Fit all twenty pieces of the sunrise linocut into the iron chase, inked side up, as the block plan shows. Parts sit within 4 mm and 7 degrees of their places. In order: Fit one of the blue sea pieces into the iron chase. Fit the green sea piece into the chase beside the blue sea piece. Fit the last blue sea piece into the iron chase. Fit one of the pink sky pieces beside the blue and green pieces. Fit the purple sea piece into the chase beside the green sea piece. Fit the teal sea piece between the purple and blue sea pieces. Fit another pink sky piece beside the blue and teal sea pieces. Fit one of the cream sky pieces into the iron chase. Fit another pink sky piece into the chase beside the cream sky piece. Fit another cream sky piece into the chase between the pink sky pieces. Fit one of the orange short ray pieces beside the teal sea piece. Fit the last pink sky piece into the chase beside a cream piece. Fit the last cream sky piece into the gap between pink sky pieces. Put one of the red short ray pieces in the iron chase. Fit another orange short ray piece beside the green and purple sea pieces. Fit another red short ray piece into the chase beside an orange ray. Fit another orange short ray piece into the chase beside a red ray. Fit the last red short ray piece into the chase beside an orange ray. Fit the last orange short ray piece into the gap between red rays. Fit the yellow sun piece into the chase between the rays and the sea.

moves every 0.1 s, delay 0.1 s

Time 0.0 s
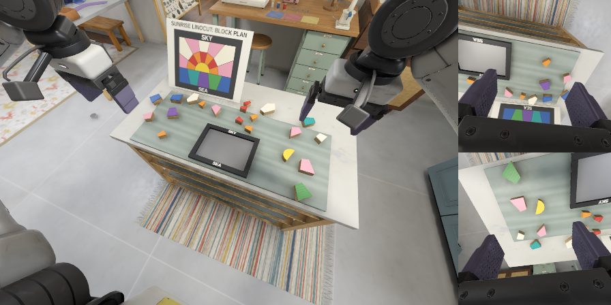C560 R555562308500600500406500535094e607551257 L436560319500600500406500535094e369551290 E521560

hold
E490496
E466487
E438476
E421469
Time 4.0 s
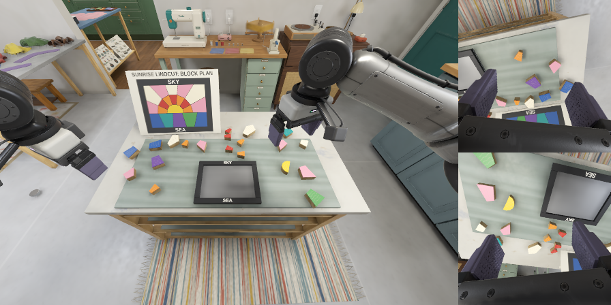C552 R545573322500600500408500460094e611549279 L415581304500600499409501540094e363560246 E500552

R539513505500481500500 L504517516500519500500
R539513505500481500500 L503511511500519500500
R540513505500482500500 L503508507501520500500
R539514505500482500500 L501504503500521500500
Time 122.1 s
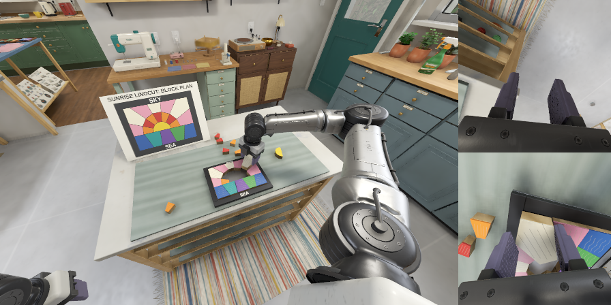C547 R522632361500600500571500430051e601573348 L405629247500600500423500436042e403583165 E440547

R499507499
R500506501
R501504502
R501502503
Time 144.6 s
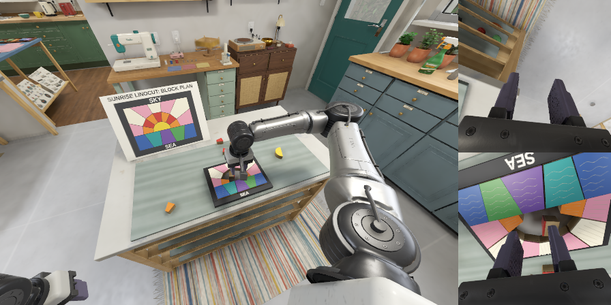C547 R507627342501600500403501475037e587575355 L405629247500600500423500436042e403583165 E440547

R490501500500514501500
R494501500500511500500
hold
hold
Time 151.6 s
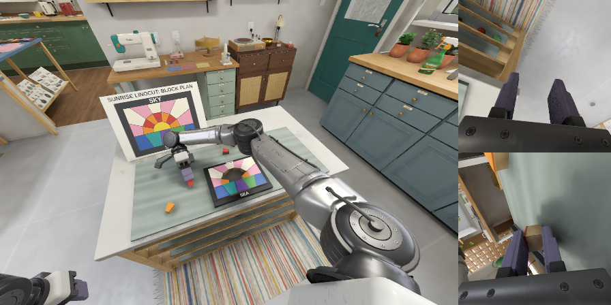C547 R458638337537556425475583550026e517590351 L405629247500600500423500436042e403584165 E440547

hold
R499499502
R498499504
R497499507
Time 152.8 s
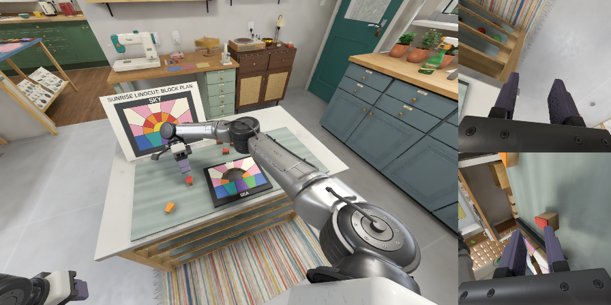C547 R455631342537556426475583550027e514587350 L405629247500600500423500436042e403583165 E440547

hold
R500498500501498504514
R500495500503496508500
R501496500504493512500e511490506
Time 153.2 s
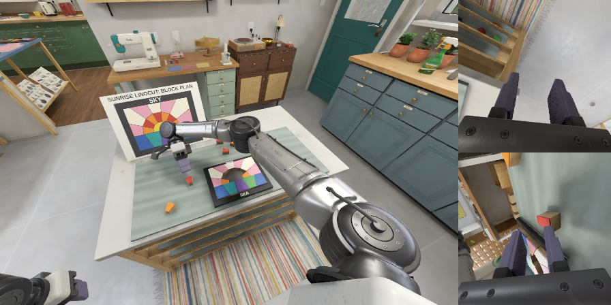C547 R455630342536557426473582550027e514586350 L405629247500600500423500436042e403583165 E440547

R501499499504491514500e510491506
R500500499504490515500
R500501499505490515500
R501501499505490514500
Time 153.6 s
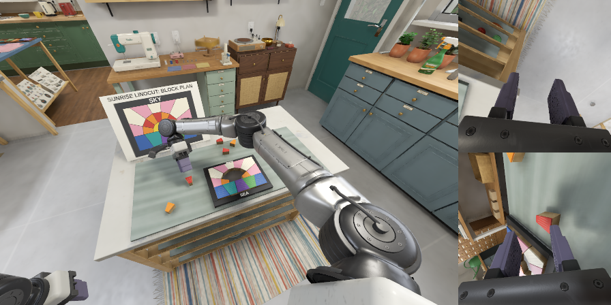C547 R456629342532568434452572550041e519583353 L405629247500600500423500436042e403583165 E440547

R501501499505489513500
R500501498506489513500
R500502498506489513500
R501501499506488513500
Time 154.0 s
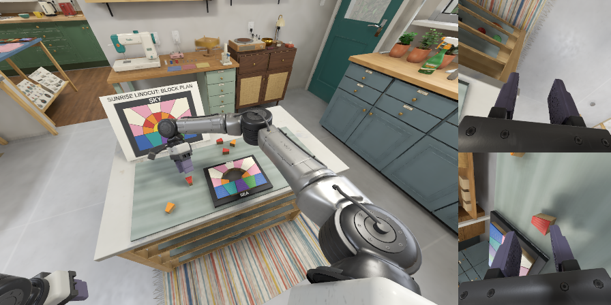C547 R456629341527579445431556546041e523581355 L405629247500600500423500436042e403583165 E440547

R501501500506488512500
R500501499506487511500
R500501499507487511500
R500500499507487511500
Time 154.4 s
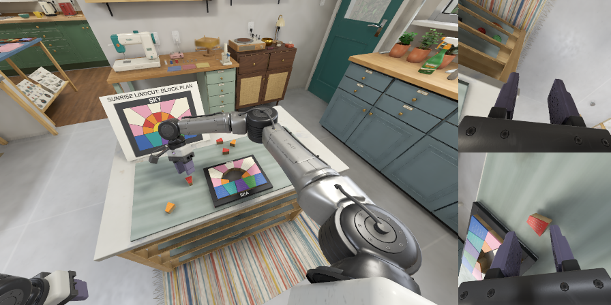C547 R456630341521588457415539536041e527580356 L405629247500600500423500436042e403583165 E440547

R501500499507487510500
R501501499507486509500e506495502
R500501499507486509500
R500501498508486508500
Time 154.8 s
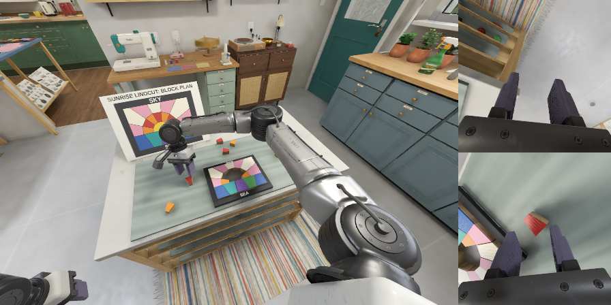C547 R456630341515594470405522521041e531579357 L405629247500600500423500436042e403583165 E440547

R500501498508486508500
R500501499508486508500
R500500500509486507500
R500500501509485506500
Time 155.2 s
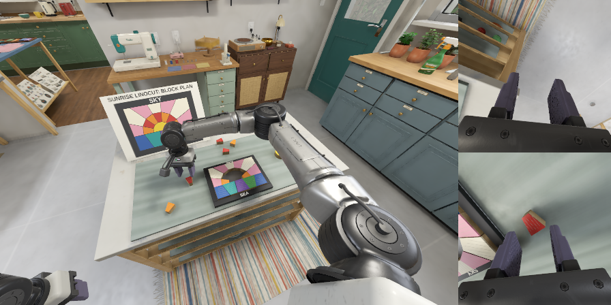C547 R456631340508598484400508502041e533578358 L405629247500600500423500436042e403584165 E440547

R500501500509486506500
R500501500507488505500
R500500501505491503500
R500500501503495501500
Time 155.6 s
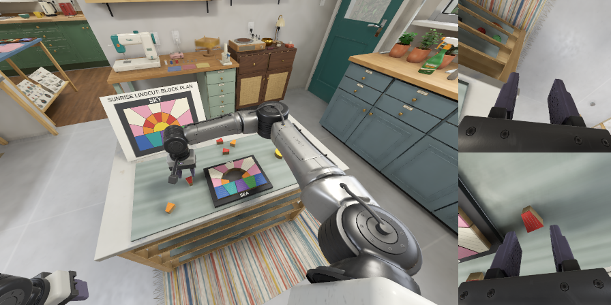C547 R456631340501600497402501482041e535577358 L405629247500600500423500436042e403584165 E440547

hold
hold
R500504500
R500508500e500501500
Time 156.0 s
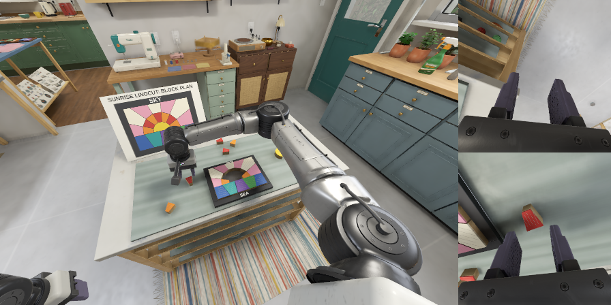C547 R456631340500600500403500477041e535577359 L405629247500600500423500436042e403584165 E440547

R500511500e500501500
R500512500
R500512500
R500510499
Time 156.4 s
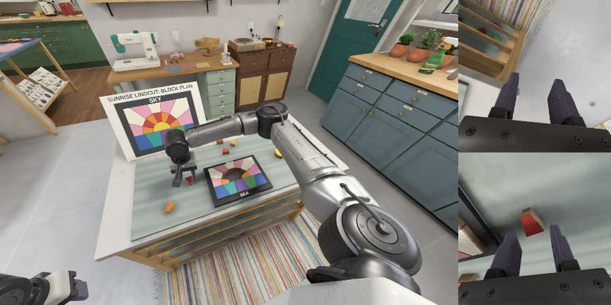C547 R456635340500600500403500478041e535578358 L405629247500600500423500436042e403583165 E440547

R500507500
R500504500
hold
hold
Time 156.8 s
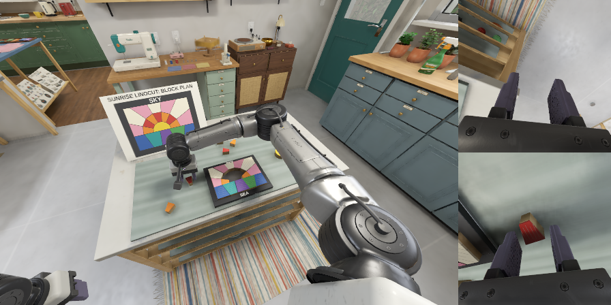C547 R456638340500600500403500478041e535580358 L405629247500600500423500436042e403583165 E440547

R500500500500500500480
hold
hold
hold
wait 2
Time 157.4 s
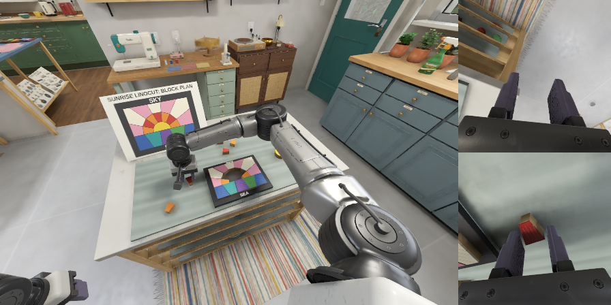C547 R456638340500600500403500478029e535580358 L405629247500600500423500436042e403583165 E440547

hold
R500496500
R500492500500500500494
R500488500
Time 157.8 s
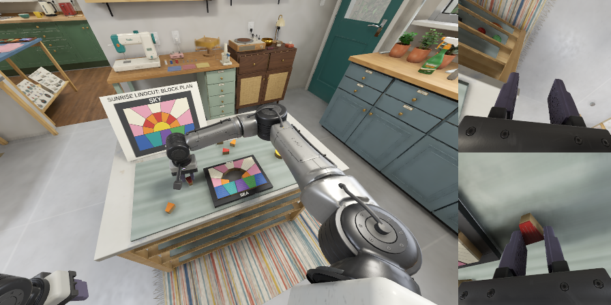C547 R456637340500600500403500478026e535579358 L405629247500600500423500436042e403583165 E440547

R500486500
R500488500
R500492500
R500496500
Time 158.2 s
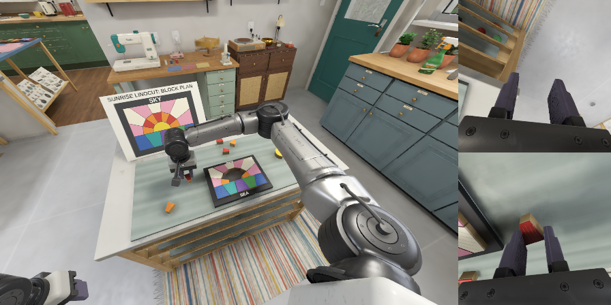C547 R456632340500600500403500478026e535577358 L405629247500600500423500436042e403583165 E440547

hold
hold
hold
R505494500500496500500
R512487500500491501500
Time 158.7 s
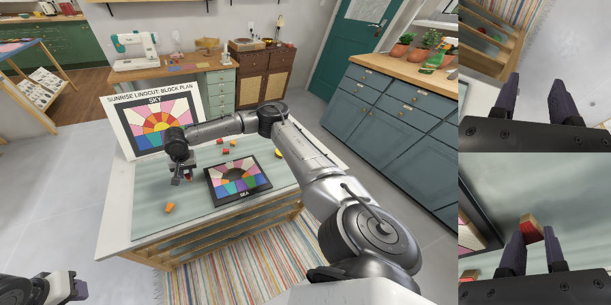C547 R456631340500600500403500477026e535577358 L405629247500600500423500436042e403583165 E440547

R520487501500487501500
R526491501500484500500
R533495500500482499500
R538498500500482499500
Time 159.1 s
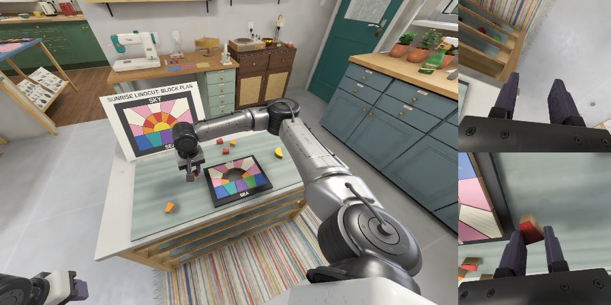C547 R466627340499600500410499457026e543575360 L405629247500600500423500436042e403583165 E440547

R540501500500483500500e538497501
R539502501500483500500e540496500
R536503501500483500500
R532503501500483499500
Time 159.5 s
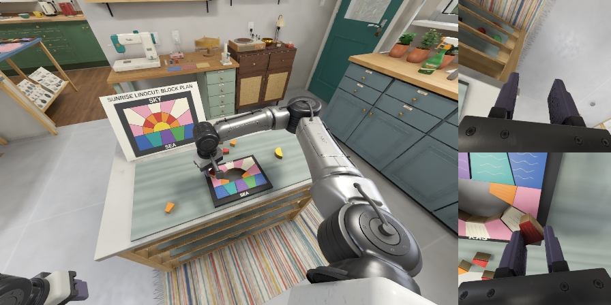C547 R482627341499600500424500435026e560574360 L405629247500600500423500436042e403583165 E440547

R525502500500483499500
R518503500500483500500
R512503500500486500500
R508503500500490500500
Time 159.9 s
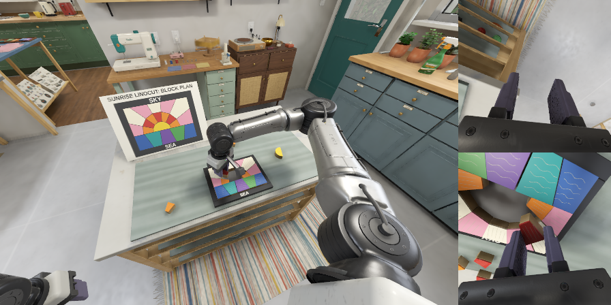C547 R492628341500600500442500419026e571574359 L405629247500600500423500436042e403583165 E440547

R503502500500494500500
hold
hold
hold
R500503500
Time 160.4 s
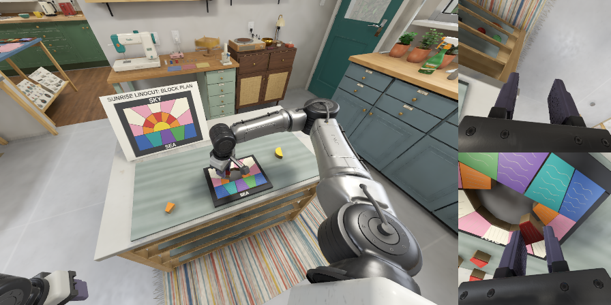C547 R494629341500600500448500414026e573575359 L405629247500600500423500436042e403583165 E440547

R501506500
R501508500
R500509500
R500511500
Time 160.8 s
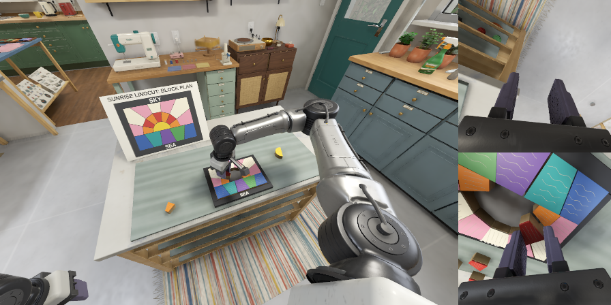C547 R494631341500600500448500414026e573575359 L405629247500600500423500436042e403583165 E440547

R500512500
R499509500
R497505500
R497503500
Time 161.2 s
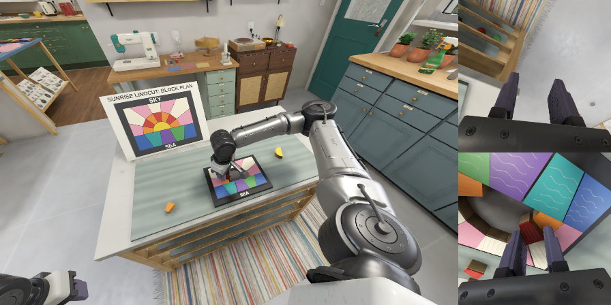C547 R494635341500600500448500415026e572577359 L405629247500600500423500436042e403583165 E440547

R497502500
hold
R499500499
hold
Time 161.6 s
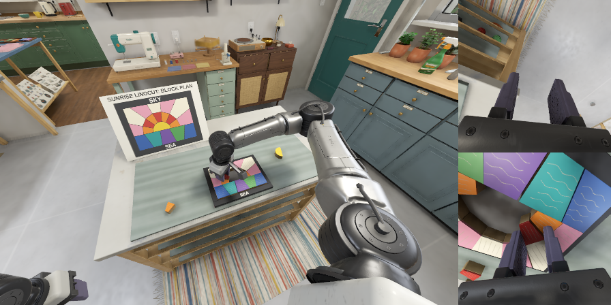C547 R493636341500600500448500415026e571577359 L405629247500600500423500436042e403583165 E440547

hold
R500500500500500500515
R500500500500500500506
hold
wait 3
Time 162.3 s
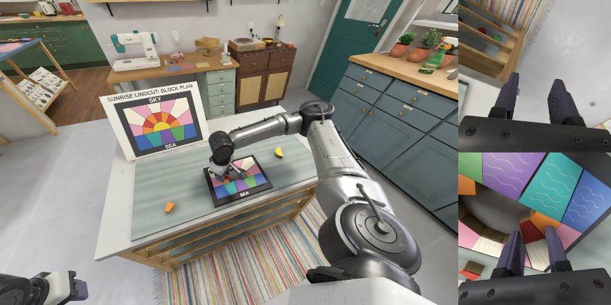C547 R493636341500600500448500415035e571577359 L405629247500600500423500436042e403583165 E440547

hold
hold
R500496500
R500491501
R499486507500503500500
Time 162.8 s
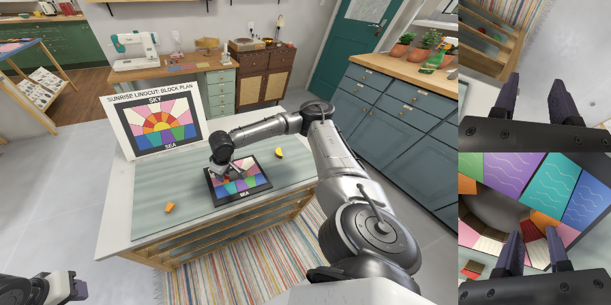C547 R493635341500600500448500415032e571577359 L405629247500600500423500436042e403583165 E440547

R498485515500506500514
R497486524500509500500
R497490533500511500500
R496494542500512500500
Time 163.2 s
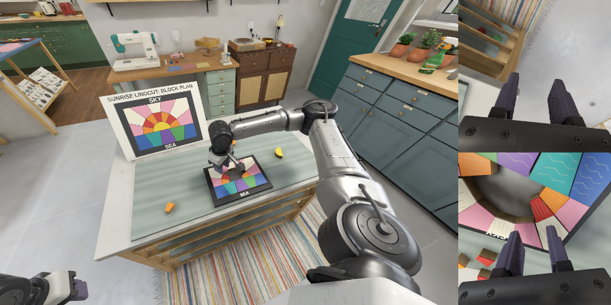C547 R492629348500600500440500420036e572575359 L405629247500600500423500436042e403583165 E440547

R495497548500512500500
R495499550500512500500e493497502
R495501550500511500500e490496502
R495501551501511500500
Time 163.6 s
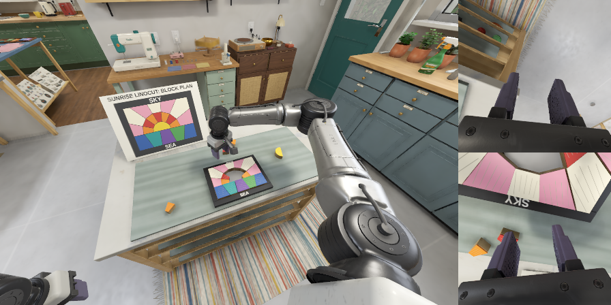C547 R490628368500600499427499432046e571575359 L405629247500600500423500436042e403583165 E440547

R496503550501512500500
R496503546501512500500
R496503540501512500500
R496504532501512500500
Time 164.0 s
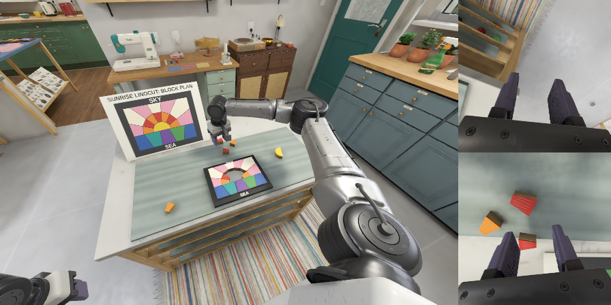C547 R488629389500600500416500446046e565575360 L405629247500600500423500436042e403583165 E440547

R497504524500511500500
R498503516500509500500
R499503510501507500500
R500502504501504500500
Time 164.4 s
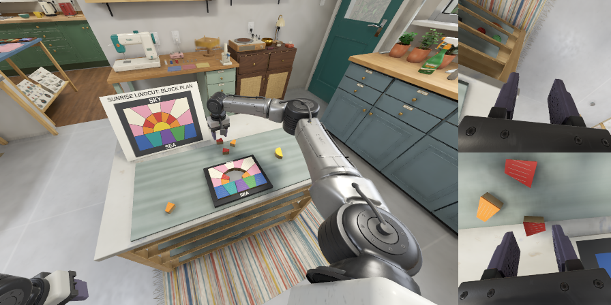C547 R487630398500600499409500459046e559576360 L405629247500600500423500436042e403583165 E440547

R500501501
hold
hold
R500504500
R500508499
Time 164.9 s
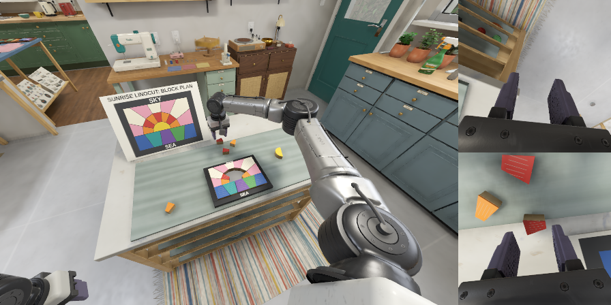C547 R487631399500600500408500461046e558576360 L405629247500600500423500436042e403583165 E440547

R499511499
R499512499500499500500
R500512500
R500510500
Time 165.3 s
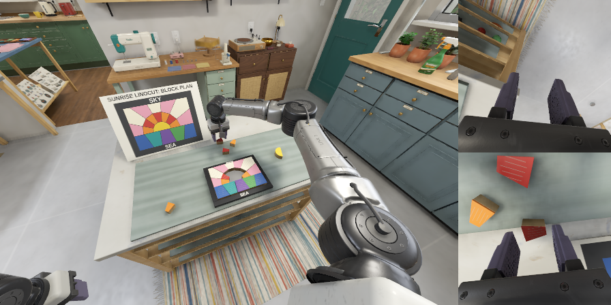C547 R487635398500600500408500461046e558577360 L405629247500600500423500436042e403583165 E440547

R500507500
R500504500
hold
hold
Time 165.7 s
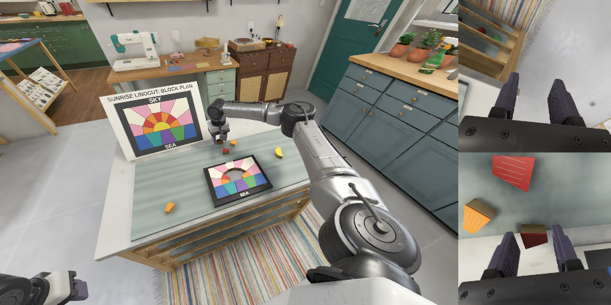C547 R487638398500600500408500460046e558579360 L405629247500600500423500436042e403583165 E440547

R500500500500500500480
hold
hold
hold
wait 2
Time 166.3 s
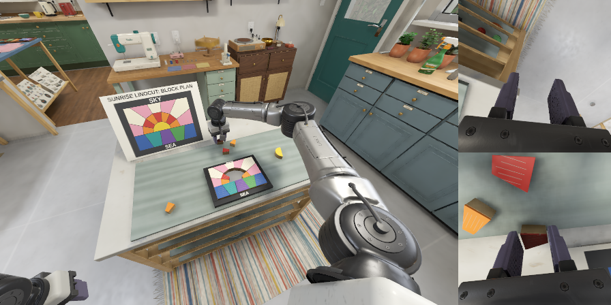C547 R487638398500600500408500460033e558579360 L405629247500600500423500436042e403583165 E440547

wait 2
R500499500500500500493
R500496500500500500504
R500492500
R500488500
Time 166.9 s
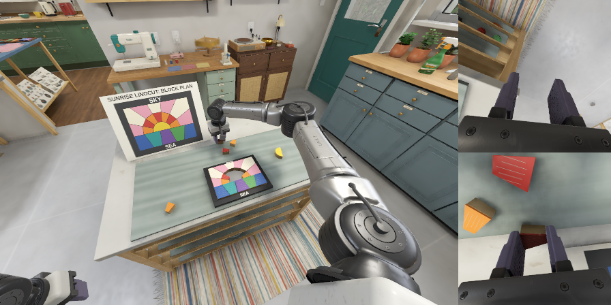C547 R487638398500600500408500460032e558578360 L405629247500600500423500436042e403583165 E440547

R499486500
R500488500
R500492500
hold
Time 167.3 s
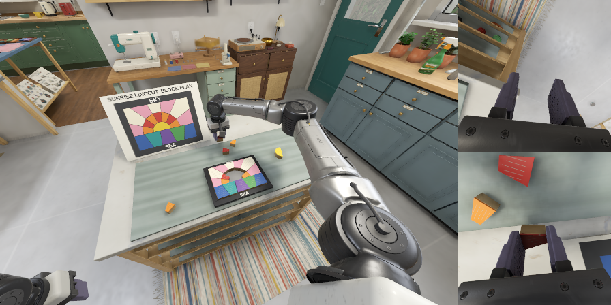C547 R487633398500600500408500460032e558577360 L405629247500600500423500436042e403583165 E440547

R500499500
hold
hold
R503492494500497500500e507493500
R507485487500494500500
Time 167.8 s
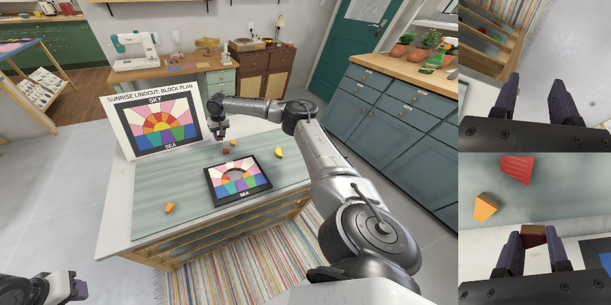C547 R487632398500600500408500460032e558577360 L405629247500600500423500436042e403583165 E440547

R512485478500491500500
R515489470500489500500
R518493462500489500500
R521497456499489500500
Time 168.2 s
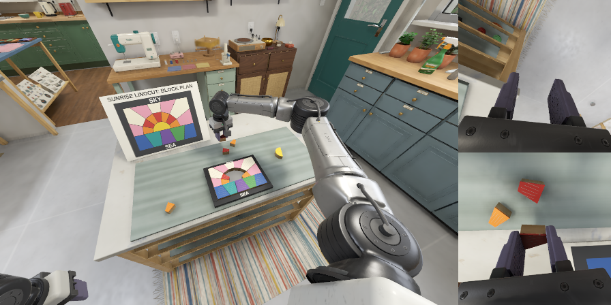C547 R491626390500600501414500449032e567574360 L405629247500600500423500436042e403583165 E440547

R523500454499488500500
R523501454499488500500
R523502454499488500500
R522503454499488499500
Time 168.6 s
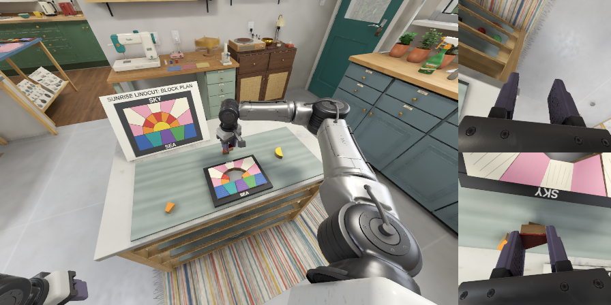C547 R500625371499600501423500436032e581574357 L405629247500600500423500436042e403583165 E440547

R521504458500488499500
R518505463500489500500
R514505471499489500500
R511504478499489500500
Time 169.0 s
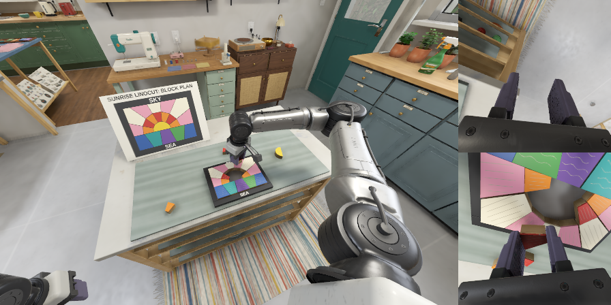C547 R509626353499600501436500423032e591574353 L405629247500600500423500436042e403583165 E440547

R507504485499490500500
R504504491500493500500
R502502496500496500500
hold
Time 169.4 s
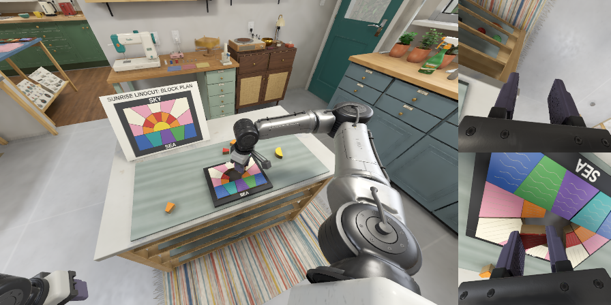C547 R513628346499600500447500415032e594574352 L405629247500600500423500436042e403583165 E440547

R500500500
hold
R500501500
R500503500500500499500
R500506500
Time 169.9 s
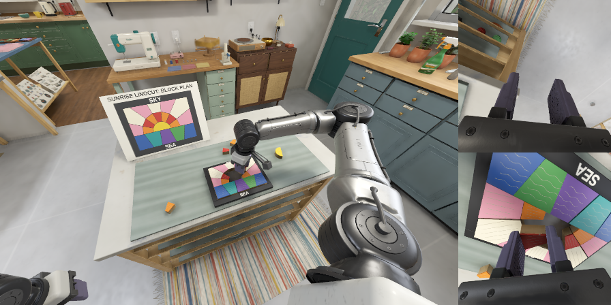C547 R513628346499600500448500415032e594574352 L405629247500600500423500436042e403583165 E440547

R499509500
R500510500
R500511500
R500511501
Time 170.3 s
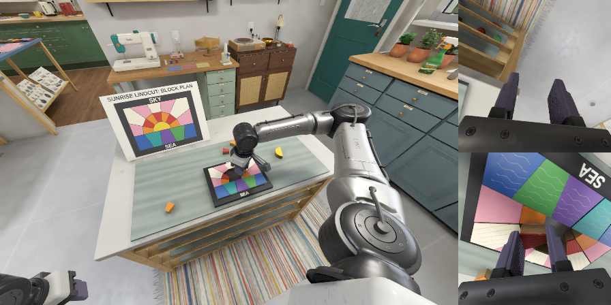C547 R513632346500600500448500415032e593575352 L405629247500600500423500436042e403583165 E440547

R501508501
R502505500
R503503500
R503502501
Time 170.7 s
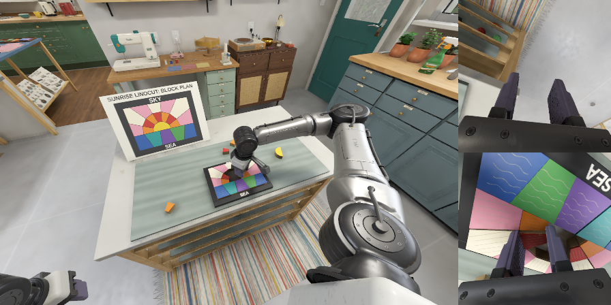C547 R513635346500600500448500415032e593575352 L405629247500600500423500436042e403583165 E440547

hold
hold
R501500500500500500514
R501500500500500500505
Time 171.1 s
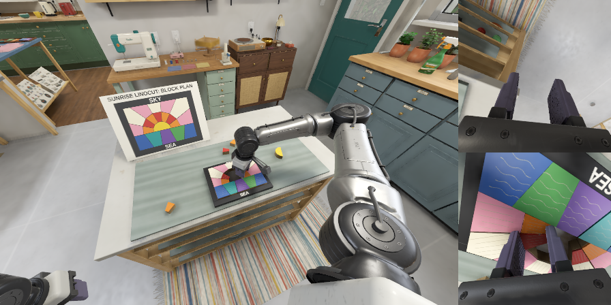C547 R514636346500600500448500415032e594575352 L405629247500600500423500436042e403583165 E440547

hold
hold
hold
hold
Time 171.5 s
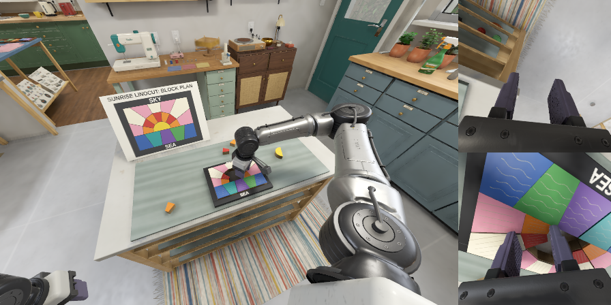C547 R514636346500600500448500415038e594575352 L405629247500600500423500436042e403583165 E440547

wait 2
R499496500
R499491500
R494486497500499500500
R488483493500498500510
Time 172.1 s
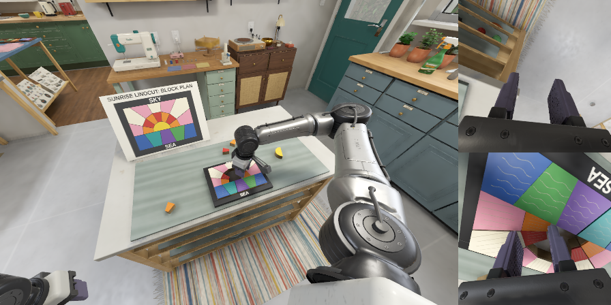C547 R514634346500600500448500415037e594575352 L405629247500600500423500436042e403583165 E440547

R478485489500497500500
R471489485500497500500
R463493480500496500500e457498515
R458497477500496500500e450498514
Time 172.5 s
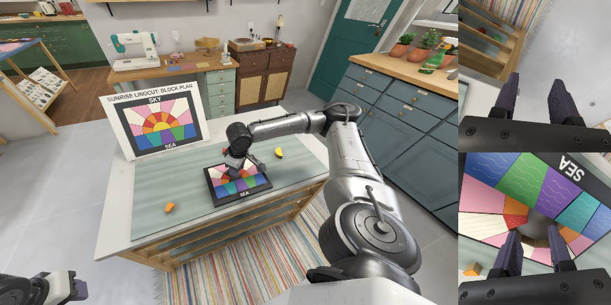C547 R505628342500600500451500413038e585575355 L405629247500600500423500436042e403583165 E440547

R455499476500496500500e446498512
R456500476500496500500e446501508
R456499476500496500500e446499505
R456500476500496500500
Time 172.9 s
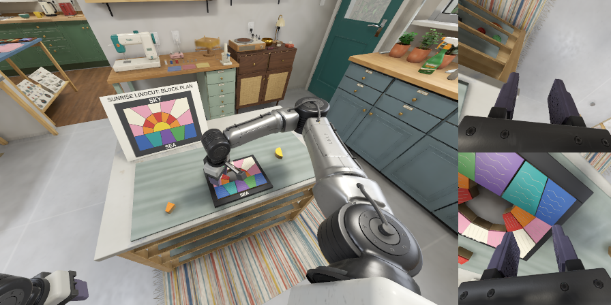C547 R487627332500600500457501410047e563575360 L405629247500600500423500436042e403583165 E440547

R456500476500496501500
R456500476500497501500
R456502476500497501500
R456503476500496500500
